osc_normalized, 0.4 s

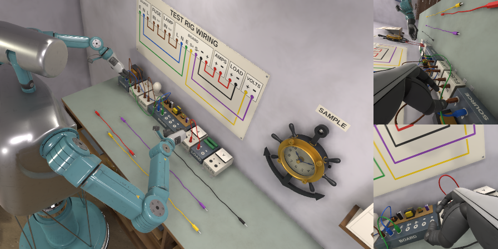R 558 -168 127, 36 79 -50, 91 -42 0, 13, tips 17 27 107, 17 67 108, 7 43 74. L 601 285 116, 56 1 -83, -3 100 0, 12, tips 15 -27 124, 15 -67 125, 7 -43 74. Base. Camera -82 -793 1136, 52 44 -73, 74 -65 13

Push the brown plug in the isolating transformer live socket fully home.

[0.000, 0.000, 0.000, 0.000, 0.000, 0.000, 0.73, 0.000, 0.000, 0.000, 0.000, 0.000, 0.000, 0.000, 0.000, 0.000, 0.108, -0.004, -0.130, -0.004, -0.005, 0.181, 1.00, 0.003, -0.054, -0.014, 0.006, 0.049, -0.014, 0.001, -0.003, -0.007, 0.000, 0.000, 0.000]
